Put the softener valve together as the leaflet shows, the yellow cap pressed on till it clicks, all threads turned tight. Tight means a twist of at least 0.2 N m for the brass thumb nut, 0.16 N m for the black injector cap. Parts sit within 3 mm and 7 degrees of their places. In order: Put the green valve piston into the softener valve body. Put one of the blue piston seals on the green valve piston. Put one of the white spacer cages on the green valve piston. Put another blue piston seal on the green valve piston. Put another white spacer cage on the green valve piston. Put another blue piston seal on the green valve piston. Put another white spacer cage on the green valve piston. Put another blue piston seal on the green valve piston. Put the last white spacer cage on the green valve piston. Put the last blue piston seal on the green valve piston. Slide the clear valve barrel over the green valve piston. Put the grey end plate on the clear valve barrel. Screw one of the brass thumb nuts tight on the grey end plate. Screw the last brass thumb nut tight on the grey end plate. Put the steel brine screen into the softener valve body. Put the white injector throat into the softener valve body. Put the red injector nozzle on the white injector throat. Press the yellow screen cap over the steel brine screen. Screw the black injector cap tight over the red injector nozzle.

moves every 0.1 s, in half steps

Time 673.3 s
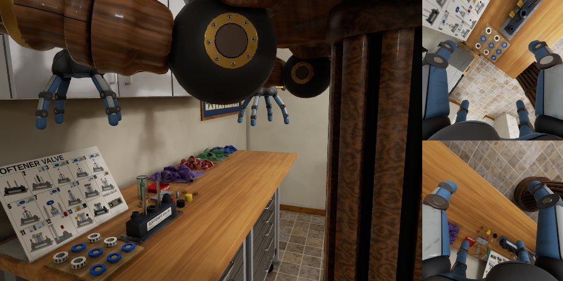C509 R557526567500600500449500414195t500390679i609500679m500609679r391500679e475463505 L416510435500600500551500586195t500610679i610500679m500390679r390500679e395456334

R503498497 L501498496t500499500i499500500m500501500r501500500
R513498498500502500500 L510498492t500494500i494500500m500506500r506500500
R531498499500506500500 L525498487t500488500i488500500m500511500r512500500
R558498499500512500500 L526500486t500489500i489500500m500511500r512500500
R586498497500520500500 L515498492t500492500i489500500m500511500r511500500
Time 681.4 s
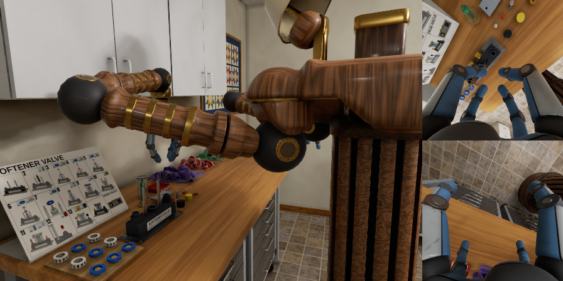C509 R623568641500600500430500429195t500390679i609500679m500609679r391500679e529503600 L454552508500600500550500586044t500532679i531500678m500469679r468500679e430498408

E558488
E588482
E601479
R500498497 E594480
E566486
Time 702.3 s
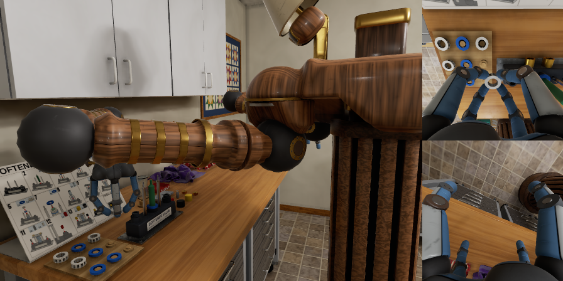C509 R623568641500600500430500429195t500390679i609500679m500609679r391500679e529503600 L423581464499600501465499594032t500526678i525500678m499475678r474500678e439511360

L536416552
L539418555
L540422557
L543432562
L546448566
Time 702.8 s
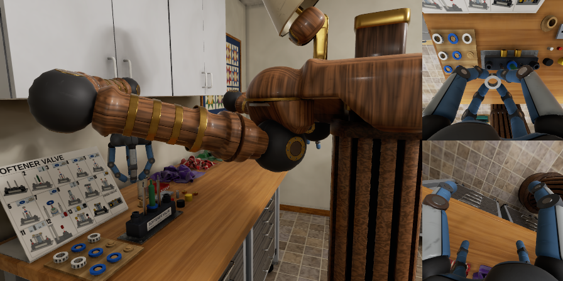C509 R623568641500600500430500429195t500390679i609500679m500609679r391500679e529503600 L432562478499600500465499594032t500526678i525500678m500475678r474500678e436497375

L546484566
L543520561
L531540543
L520540525
L511524509
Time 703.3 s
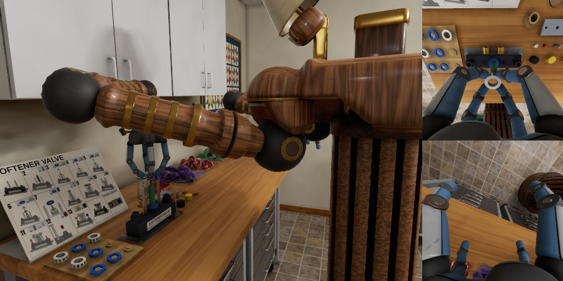C509 R623568641500600500430500429195t500390679i609500679m500609679r391500679e529503600 L443564494500600500465500594032t500526678i525500678m500475678r474500678e432496390

hold
hold
hold
L499514498
L499532496
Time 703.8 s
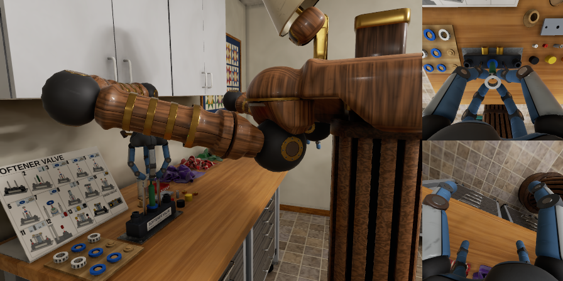C509 R623568641500600500430500429195t500390679i609500679m500609679r391500679e529503600 L443566494500600500465500594032t500526678i525500678m500475678r474500678e432497390

L501544496
L501550496
L501562498500500500500
L501570498
L501564498e490544503
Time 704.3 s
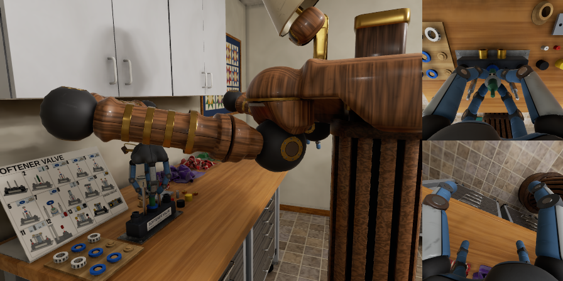C509 R623568641500600500430500429195t500390679i609500679m500609679r391500679e529503600 L443580494500600500465500594032t500526678i525500678m500475678r474500678e430505391

L501550498
L501536498
L503524495
L503512495
L501502498
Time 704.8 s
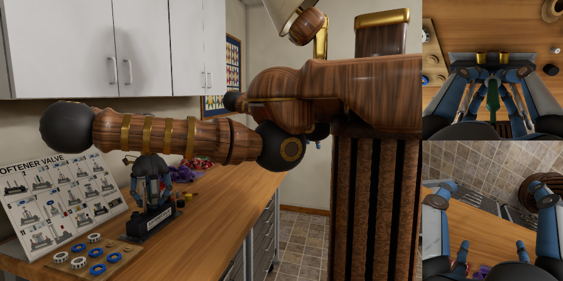C509 R623568641500600500430500429195t500390679i609500679m500609679r391500679e529503600 L443591494500600500465500594032t500526678i525500678m500475678r474500678e429511391

Lt500489495i487503494r514501493
hold
Lt500492496i490503495m501511495r511501495
Lt500497499i497500499m500504499r504500499
L499498496500498500500t500501500i500499500m500499500r499500500
Lt500501500i501499500m500499500r499500500
L501500498t500502499i502500499m500498499r498500499
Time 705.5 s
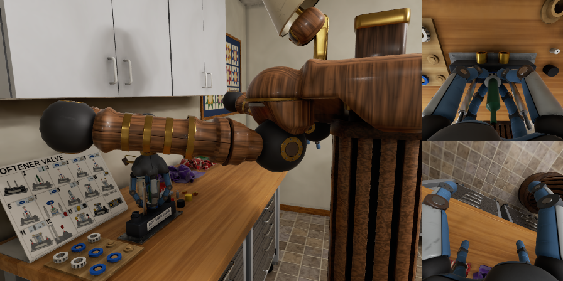C509 R623568641500600500430500429195t500390679i609500679m500609679r391500679e529503600 L443591494500600500465500594035t500528679i527500678m500473679r472500679e429511391

Lt500502500i502500500r498500500
L501496498t500506500i506500500m500494500r494500500
L501476498i506500501m500494501
L501450498m500495501
L501422498
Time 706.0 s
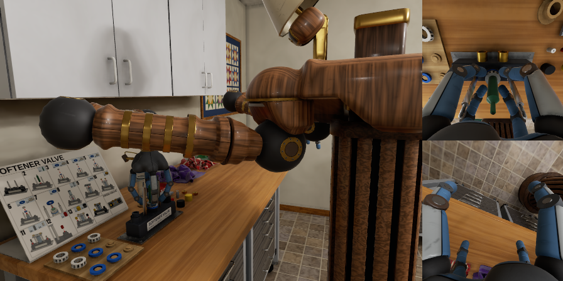C509 R623568641500600500430500429195t500390679i609500679m500609679r391500679e529503600 L443586494500600500465500594047t500534678i533500679m500467679r466500679e429508391

L501402496i502500500r499500500
L498394494m500499500
L495400489
L482428468
L469458442
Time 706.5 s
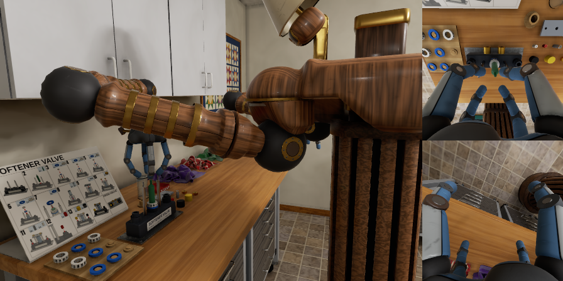C509 R623568641500600500430500429195t500390679i609500679m500609679r391500679e529503600 L442562493500600501465499594049t500534678i535500679m500466679r466500679e433495387

L454494422t500501500e515518429
L450522413e516532425
L450546414e515542429
L455560424
L460568428
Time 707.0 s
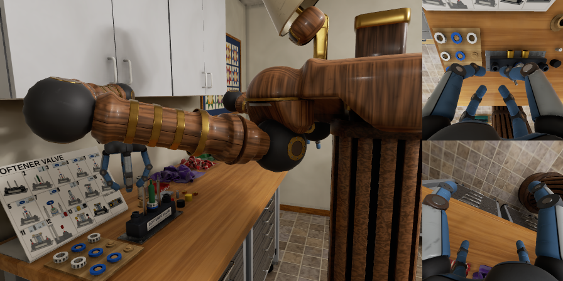C509 R623567640500600500430500429195t500390679i609500679m500609679r391500679e529503600 L428568470500600501465499594050t500535678i535500679m500465679r466500679e438503366

L460570428
L460570428
L460570428
L459570431
L462566434
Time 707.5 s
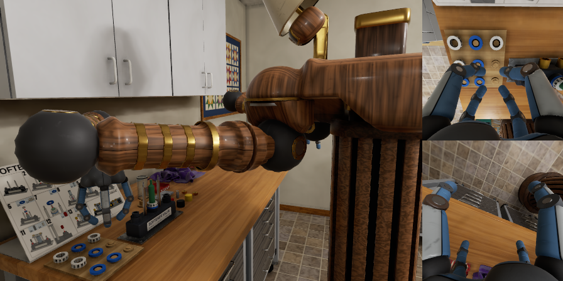C509 R623568640500600500430500429195t500390679i609500679m500609679r391500679e529503600 L417588451501600501465500594050t500535678i535500679m500465679r466500679e445515350

L469554444
L478538461
L490518480
L500504494498502501500
hold
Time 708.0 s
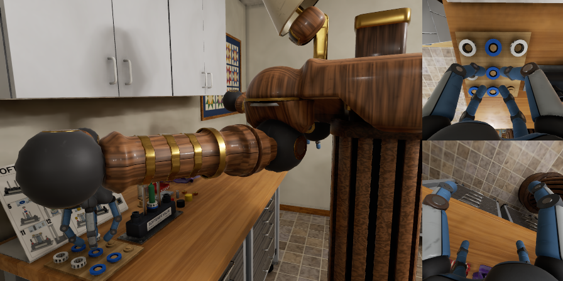C509 R623567640500600500430500429195t500390679i609500679m500609679r391500679e529503600 L411597442500600500465500594050t500535678i535500679m500465679r466500679e448520344

hold
L502498499
hold
L502508499
L502526499
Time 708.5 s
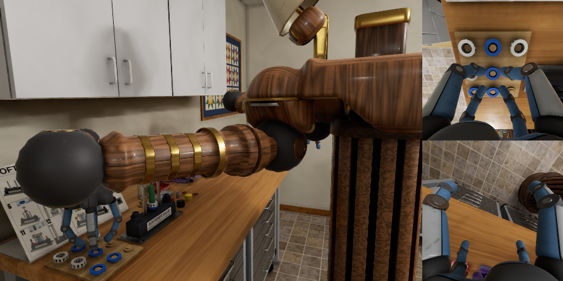C509 R623568640500600500430500429195t500390679i609500679m500609679r391500679e529503600 L411599442500600500465500594050t500535678i535500679m500465679r466500679e448520345

L502540499t500496500i495500500m500505500r505500500
L502542499t500490500i489500500m500510500r510500500
L502532499t500499500i497500499m500504499r503500499
Lt500495498i491500496m500509496r509500496
Lt500498499i496500498m500504498r504500498
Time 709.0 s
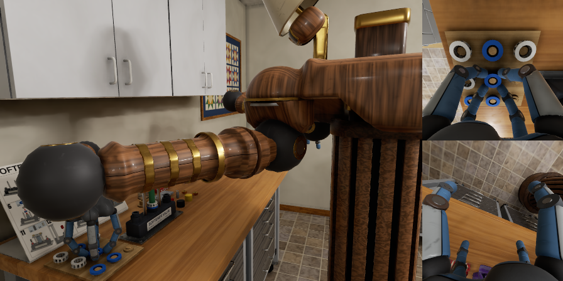C509 R623568640500600500430500429195t500390679i609500679m500609679r391500679e529503600 L411607442500600500465500594037t500529678i528500678m500473678r472500678e447525345

Lt500493498i490500497m500509497r510500497
Lt500490496i485500494m500515494r515500494
Lt500489496i483500493m500516493r516500493
hold
L502488499t500490495
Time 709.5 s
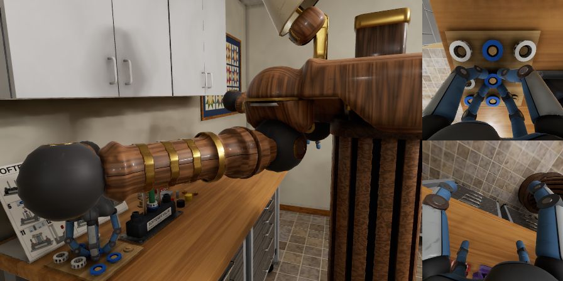C509 R623568641500600500430500429195t500390679i609500679m500609679r391500679e529503600 L411606442500600500465500594034t500528679i527500678m499474678r473501678e448525345

L502468501e497494505
L509444508t500490495m502514493r516499492
L516420520
L523410537
L532418551
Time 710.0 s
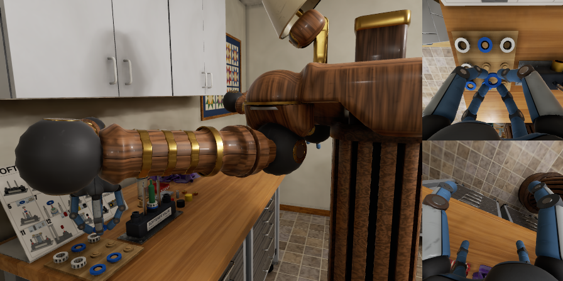C509 R623567640500600500430500429195t500390679i609500679m500609679r391500679e529504600 L415588448500600500465500594034t500528678i527499678m499474678r473501678e447517347

L539428564
L543436569
L546440572i484502492r515498493
L546440572
L546440572
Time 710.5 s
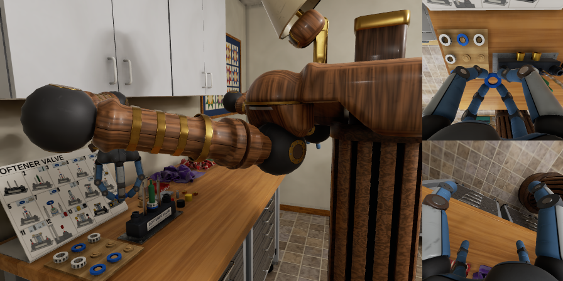C509 R623568641500600500430500429195t500390679i609500679m500609679r391500679e529504600 L427571468500600499465501594034t500528678i527500678m500474678r473500678e440505362

L547440570502500499500e474468568
L548442572e475470572
L546446572
L545468570
L542498565
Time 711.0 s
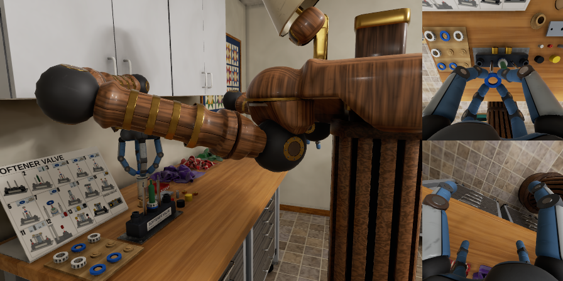C509 R623568641500600500430500429195t500390679i609500679m500609679r391500679e529503600 L439559488500600500465500594034t500528678i527500678m500474678r473500678e434495382

L533524551
L522538531
L512532513
L504514501
hold
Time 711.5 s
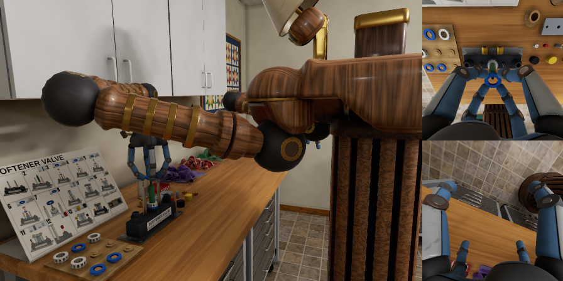C509 R623568641500600500430500429195t500390679i609500679m500609679r391500679e529503600 L443566494500600500465500594034t500528678i527500678m500474678r473500678e432497391

hold
L501500498
L501508498
L501520498
L503532495
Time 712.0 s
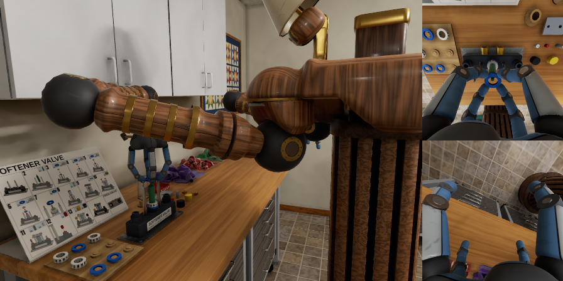C509 R623568641500600500430500429195t500390679i609500679m500609679r391500679e529503600 L443569494500600500465500594034t500528678i527500678m500474678r473500678e431498390

L503542495
L501550496
L501560498
L501562498
L501550498
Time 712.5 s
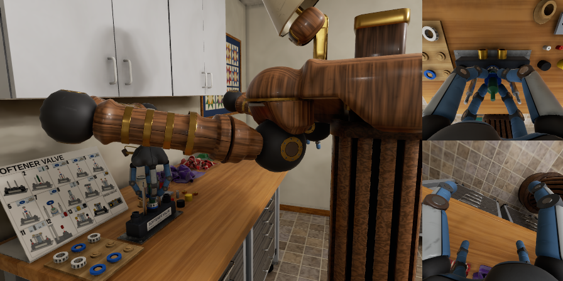C509 R623568641500600500430500429195t500390679i609500679m500609679r391500679e529503600 L444584494500600500465500594034t500528678i527500678m500474678r473500678e430506391

L501536498
L501526498
L501516496
hold
hold
L501504498
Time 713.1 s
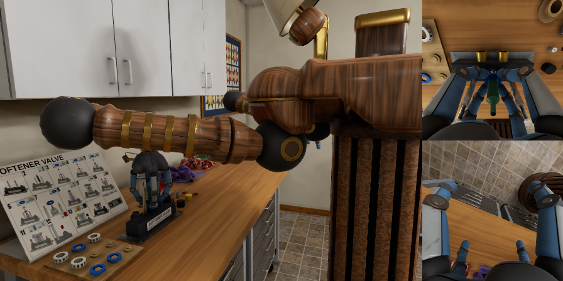C509 R623568641500600500430500429195t500390679i609500679m500609679r391500679e529503600 L444589494500600500465500594034t500528678i527500678m500474678r473500678e429509391

hold
L501502496t500495498i492501496m501507497r508499497
L501500496t500501500i499500500m500501500r501500500
Li501500500m500499500r499500500
L501500498t500501500i501500500m500499500r499500500
Lt500502500i502500500m500498500r498500500
Lt500503500i503500500m500497500r497500500
L501486498t500505500i506500500m500494500r495500500
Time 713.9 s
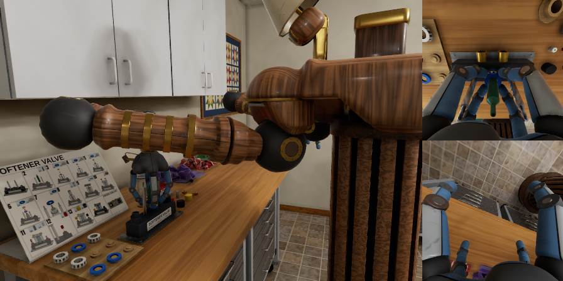C509 R623568641500600500430500429195t500390679i609500679m500609679r391500679e529503600 L443589494500600500465500594041t500531679i530500679m500471678r470500679e429509391

L501462498r495500500
L501434496m500496500
L501408496e508462500
L496398495t500498499i498500499m500502499r503500499
L486400487t500495498i492500497m500508497r508500497
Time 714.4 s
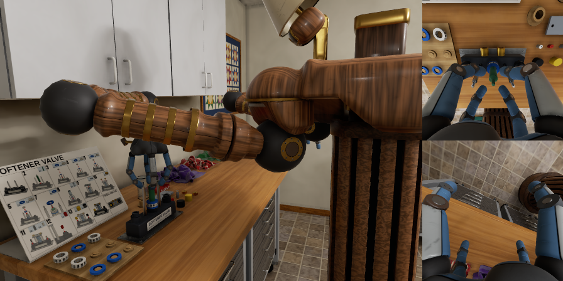C509 R623568641500600500430500429195t500390679i609500679m500609679r391500679e529503600 L443570494500600501465499594049t500535678i534500678m500466678r466500678e431500390

L467424474t500499500i499500500m500501500r501500500
L443460454t500497499i495500498m500505498r505500498
L426496440t500502501i504500502m500496502r496500502
L419524436
L422548439
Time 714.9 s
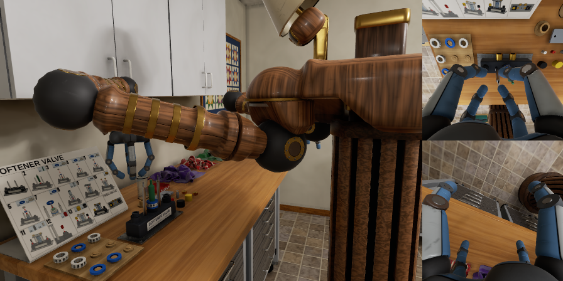C509 R623568641500600500430500429195t500390679i609500679m500609679r391500679e529503600 L427562482500600500465500594045t500533678i532500678m500468678r468500678e435498378

L430564445
L438576451
L445584455
L448586459
L450586458
